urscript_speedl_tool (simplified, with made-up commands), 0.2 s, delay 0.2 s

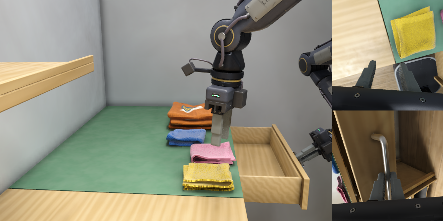R 471 489 1173, -85 53 0, 53 85 -6, 10. L 116 255 745, -7 100 4, 47 0 88, 43. Base. Camera 1192, 0 25 97, 100 2 0

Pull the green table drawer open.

right: speedl(in_tool([0.000, 0.011, -0.018, 0.00, 0.00, 0.00]), a=5)
right: rq_move(244)
left: speedl(in_tool([0.000, 0.000, 0.000, 0.00, 0.00, 0.00]), a=5)
left: rq_move(155)
set_base([0.000, 0.000, 0.00])
